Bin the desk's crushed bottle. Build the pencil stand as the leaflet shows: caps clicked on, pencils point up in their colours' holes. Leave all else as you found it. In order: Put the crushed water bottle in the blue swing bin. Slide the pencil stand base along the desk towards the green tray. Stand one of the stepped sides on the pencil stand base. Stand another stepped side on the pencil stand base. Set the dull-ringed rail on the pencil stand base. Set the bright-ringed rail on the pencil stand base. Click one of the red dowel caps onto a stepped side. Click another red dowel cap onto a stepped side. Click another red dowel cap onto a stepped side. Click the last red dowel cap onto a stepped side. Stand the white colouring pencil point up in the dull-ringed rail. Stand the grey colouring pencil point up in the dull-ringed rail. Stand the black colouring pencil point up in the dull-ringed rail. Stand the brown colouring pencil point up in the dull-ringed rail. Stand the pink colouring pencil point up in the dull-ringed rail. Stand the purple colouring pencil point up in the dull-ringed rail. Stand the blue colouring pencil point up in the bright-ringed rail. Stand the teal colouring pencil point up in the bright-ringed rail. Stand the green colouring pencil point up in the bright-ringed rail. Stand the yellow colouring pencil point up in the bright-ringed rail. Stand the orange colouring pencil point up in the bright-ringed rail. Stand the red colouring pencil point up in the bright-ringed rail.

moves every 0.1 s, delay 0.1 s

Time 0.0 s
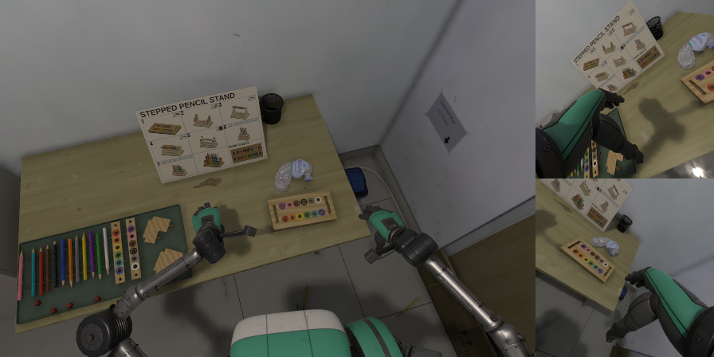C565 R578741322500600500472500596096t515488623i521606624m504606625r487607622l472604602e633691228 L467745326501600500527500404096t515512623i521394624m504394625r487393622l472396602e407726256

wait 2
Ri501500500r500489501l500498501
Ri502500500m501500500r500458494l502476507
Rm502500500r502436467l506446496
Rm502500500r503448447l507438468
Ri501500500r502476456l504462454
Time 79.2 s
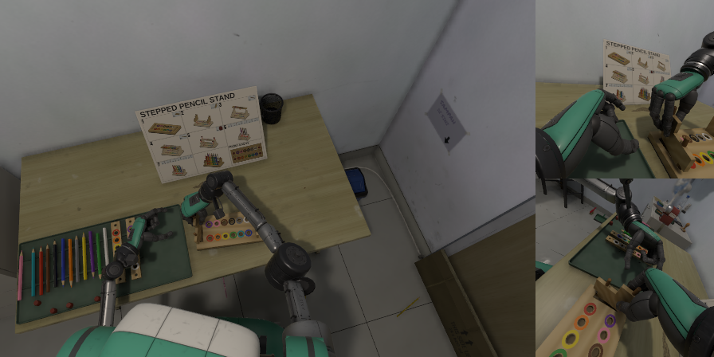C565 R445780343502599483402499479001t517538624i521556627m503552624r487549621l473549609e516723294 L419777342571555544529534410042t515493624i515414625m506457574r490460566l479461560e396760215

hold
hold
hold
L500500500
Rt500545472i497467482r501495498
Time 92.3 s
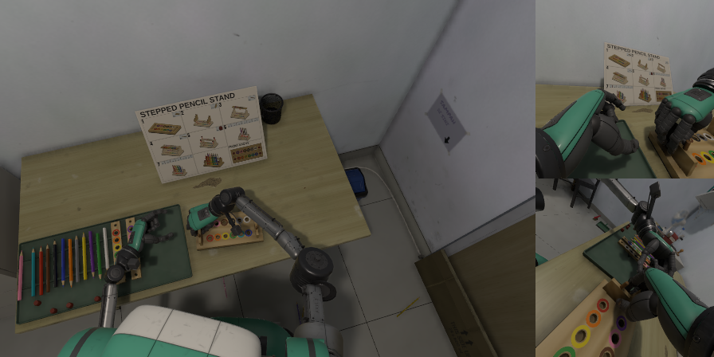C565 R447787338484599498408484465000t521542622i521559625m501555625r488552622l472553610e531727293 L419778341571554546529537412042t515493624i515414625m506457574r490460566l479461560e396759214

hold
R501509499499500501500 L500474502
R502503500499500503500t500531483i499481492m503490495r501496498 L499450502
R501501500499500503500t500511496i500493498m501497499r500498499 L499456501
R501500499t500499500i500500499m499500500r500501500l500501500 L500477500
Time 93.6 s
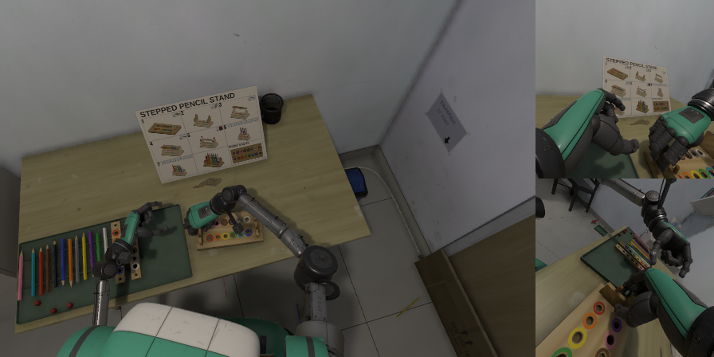C565 R447779337481598497409481464024t517528624i521569625m502566625r487565622l472566610e536724294 L419762341571554546530536412042t515493624i515414625m506457574r490460566l479461560e394759215

R500460500i500498500m501500500e508482507
R500469500
R500480500m501500500
R500489500
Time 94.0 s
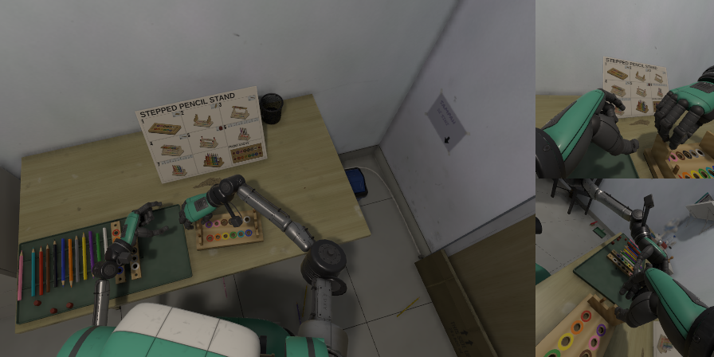C565 R447764338481598497409481464024t515527624i521566625m503566625r487566622l472569610e539718296 L419762341571554546530536412042t515493624i515414625m506457574r490460566l479461560e394759215

hold
hold
hold
L500499500
hold
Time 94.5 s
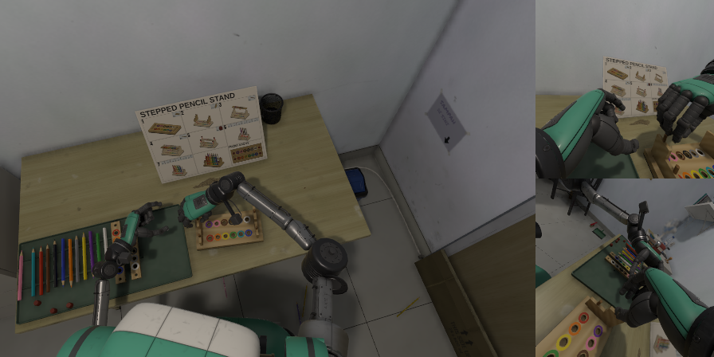C565 R447762338481598496409481464024t515527624i521566625m504566626r487567622l472569610e539718296 L419762341571554546530536412042t515493624i515414625m506457574r490460566l479461560e394759215

hold
hold
R500497499e496506497 L501497500
R499489499e489512490 L501489500e488487498
R499480500e483510484 L500480499501500500500e477475498
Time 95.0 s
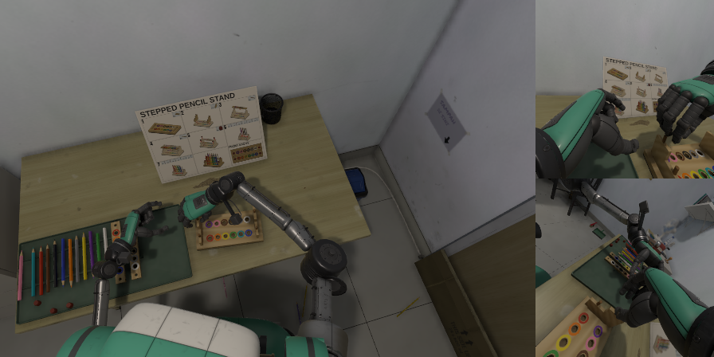C565 R447761337481598496409481464024t515527624i521566625m504566626r487567622l472569610e538719295 L419761342571554546530536412042t515493624i515414625m506457574r490460566l479461560e394759215

R499477500e480503483 L499477499e475469498
R500480500e480498484 L500481499e478469499
R500488500e482499486 L500488500499500500500e480474500
Re486504490 L501497500e484484500
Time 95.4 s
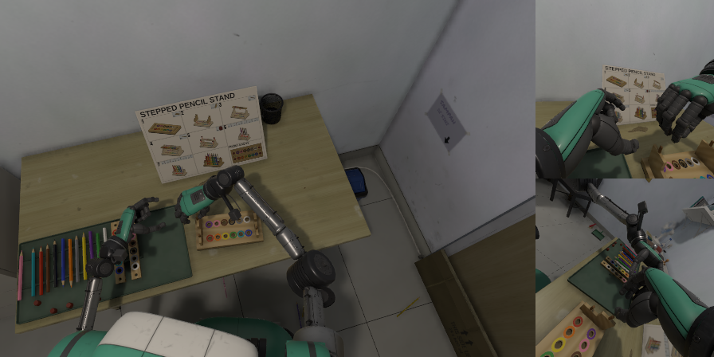C565 R447752337480598496409480464024t515527624i521566625m504566626r487567622l472569610e529720288 L419751341571554546530537412042t515493624i515414625m506457574r490460566l479461560e382745214

Le491494500
hold
hold
hold
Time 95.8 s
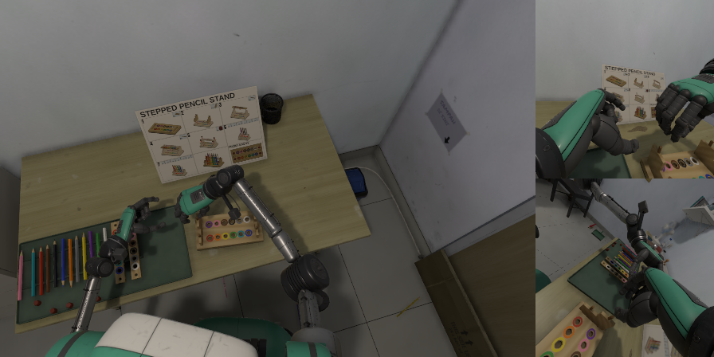C565 R447753338481598496409481464024t515527624i521566625m504566626r487567622l472569610e527721287 L419752341571554546530536412042t515493624i515414625m506457574r490460566l479461560e380743214

B499501499
B497505493
R500500500 B492513483
B487522473
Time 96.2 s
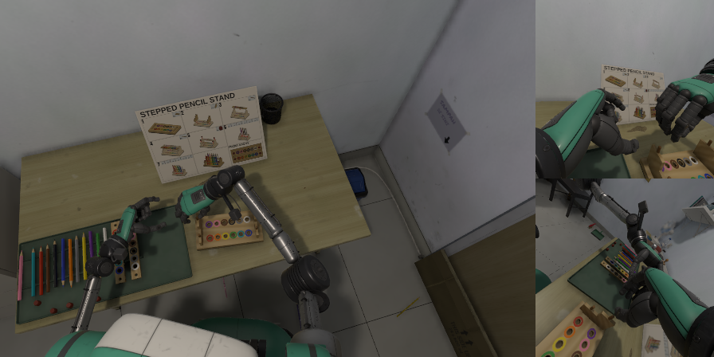C565 R448753337481598496408480465024t515527624i521566625m504566626r487567622l472569610e527721286 L419752341571554545528536411042t515493624i515414625m506457574r490460566l479461560e379743215

B483529464
B480534458
B478538453
B478539452
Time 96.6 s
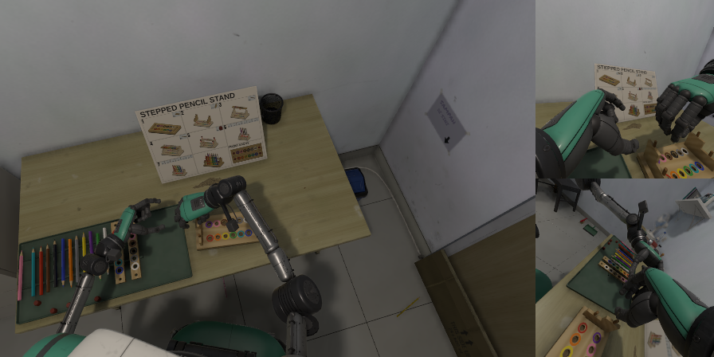C565 R447753331480598499405481477024t515527624i521566625m504566626r487567622l472569610e519721270 L419752339576554536517536408042t515493624i515414625m506457574r490460566l479461560e364743219

B479537453
B480534457
B482530462
B486523470
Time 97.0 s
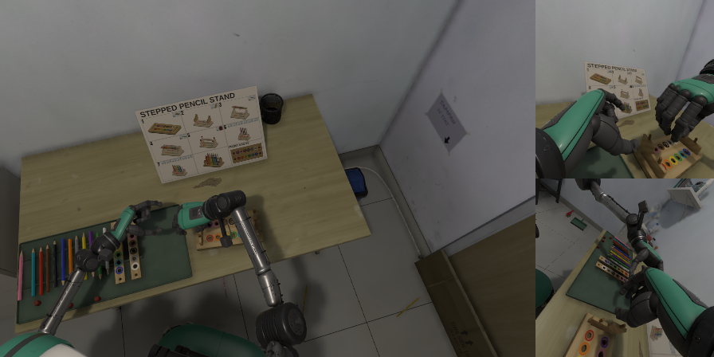C565 R446753326481598501402481490024t515527624i521566625m504566626r487567622l472569610e510721256 L420752337580554526505536407042t515493624i515414625m506457574r490460566l479461560e349743225

B491515480
B496507491
B497506496
B495512494
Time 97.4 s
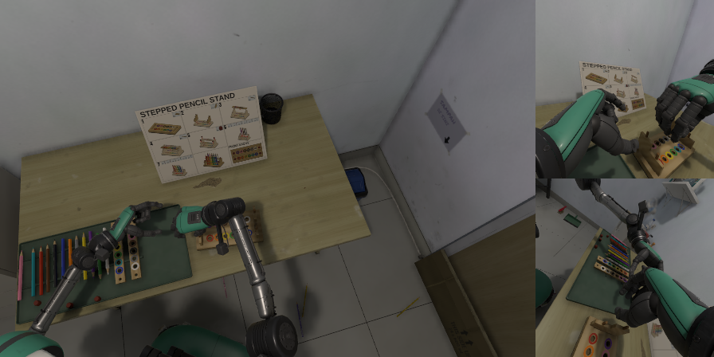C565 R446753324480598502402481493024t515527624i521566625m504566626r487567622l472569610e507721252 L420752337581554522501536407042t515493624i515414625m506457574r490460566l479461560e345743227

B492520490
B492520490
B495512495
hold
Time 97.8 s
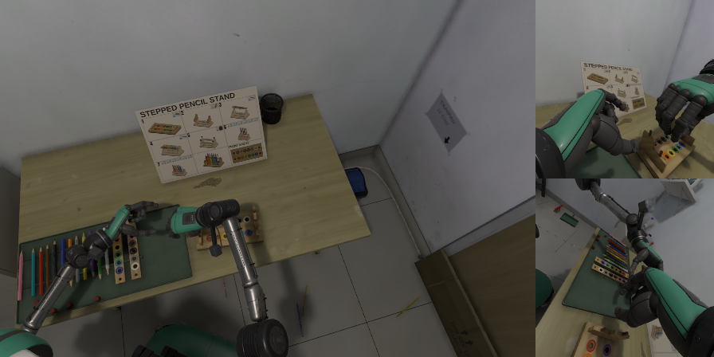C565 R439752324481598503402481496024t515527624i521566625m504566626r487567622l472569610e500721250 L414752336582553520500536407042t515493624i515414625m506457574r490460566l479461560e338743229

hold
hold
hold
hold
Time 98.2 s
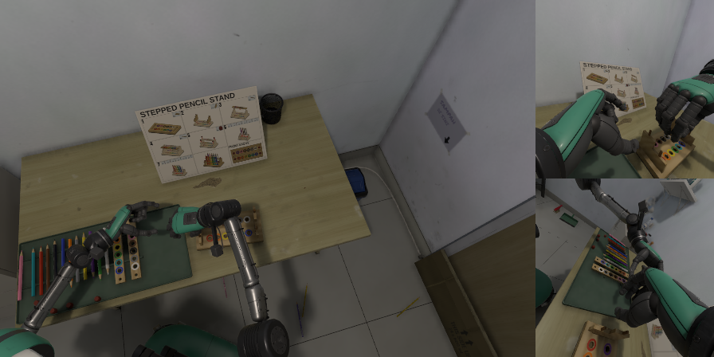C565 R442753324480598503402480496024t515527624i521566625m504566626r487567622l472569610e501721250 L417752337582554520499536407042t515493624i515414625m506457574r490460566l479461560e338743229

hold
hold
hold
hold
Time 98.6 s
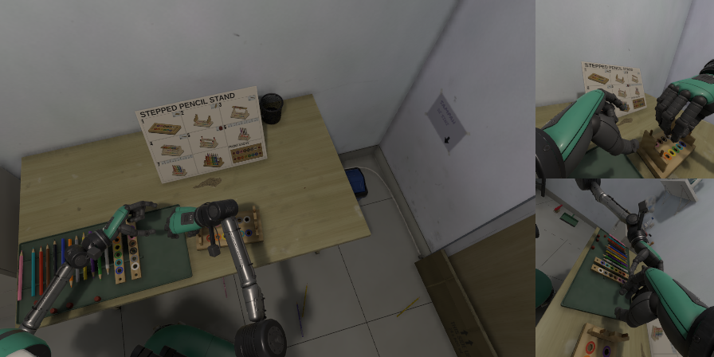C565 R441753324481598503402481496024t515527624i521566625m504566626r487567622l472569610e500721250 L415752337582554520499536407042t515493624i515414625m506457574r490460566l479461560e338743229

hold
R513501500500505499500 L495504498501505504500t500496500i500505500
R530502501500511498500 L491509497503510510500t500490500i500510500
R546503502500516497500 L488514495504514515500t500495500i500505500
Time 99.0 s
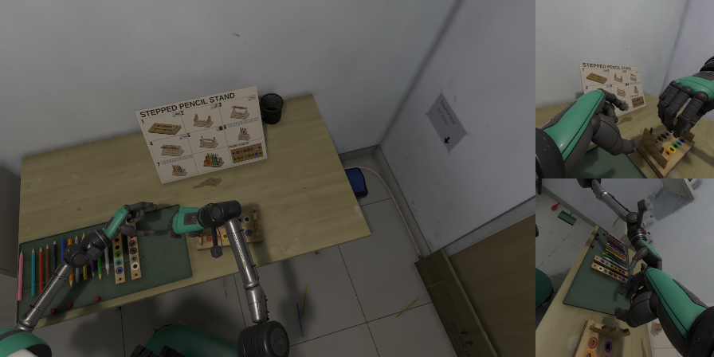C565 R447753324482598504402482503024t515527624i521566625m504566626r487567622l472569610e504723247 L413754336579559516491538408036t515489624i515419625m506457574r490460566l479461560e332739232

R554504502500519496500 L487517494505517517500t501480497i502519497m500500498r500500498l500500498
R558505501500520496500 L486518493506519518500t500499500i500503500m500499500r500500501l500501500
R559505502499521496500 L485518493506519519500t500498500i500501500r500500501
R558504502499521496500 L484518493505519519500i499495501m500500501r500500501l500500501
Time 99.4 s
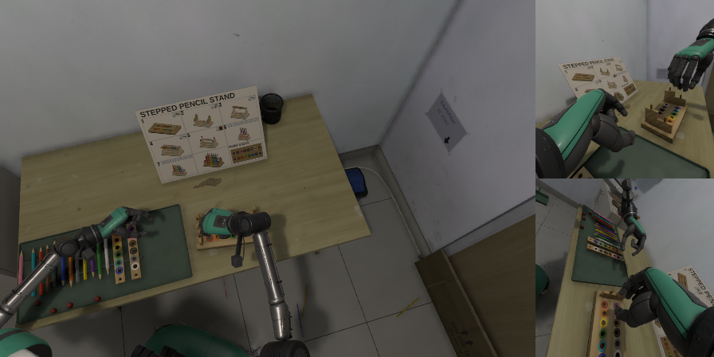C565 R471755325490599507406488531024t515527624i521566625m504566626r487567622l472569610e517725237 L407762333564577503458539418024t515481624i516427625m506456574r490460566l479461559e322730240

R558504502500520496500 L485518493505519519500
R558505502500520496500 L485519493506519519500
R558504503500521496500 L485519493506518519500
R558505503500521496500 L485518493505518519500
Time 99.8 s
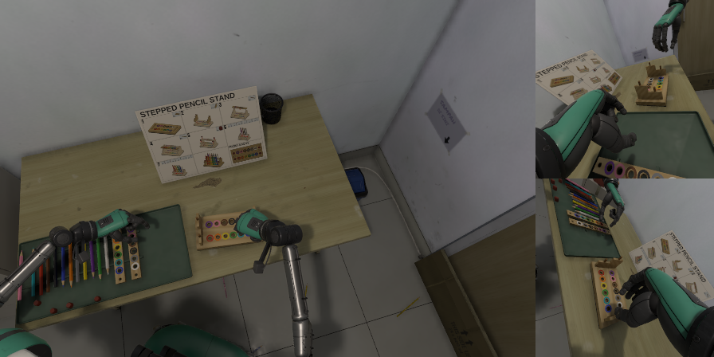C565 R496757325498600509419493558024t515527624i521566625m504566626r487567622l472569610e526725228 L400771330541591496428529437025t515481624i515426625m507457574r490460566l478461560e319724246

R558504503500520496500 L486519492505518519500
R559504503500520496500 L486519492506519519500
R556504502500520496500 L486518492505518519500
R546504502500517496500 L488515494504515515500
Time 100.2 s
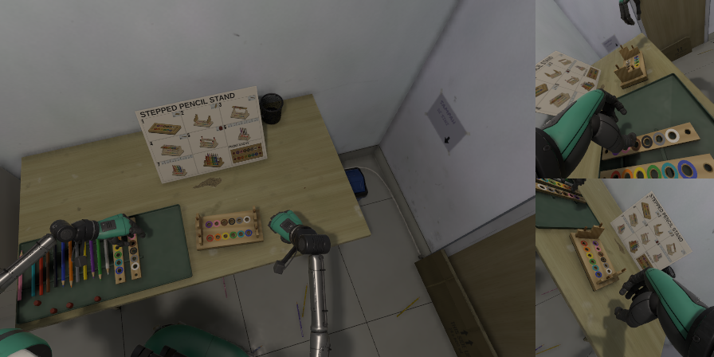C565 R521759326505600508439497579024t515527624i521566625m504566626r487567622l472569610e531723223 L393779326513599497409511460025t515481624i515426625m507457574r490460566l478461560e317719253

R532503502500512497500 L492511495503511511500
R519501501500507498500 L495507496502506507500
R511500500500504499500 L497503498501503504500
R506500500 L498501499
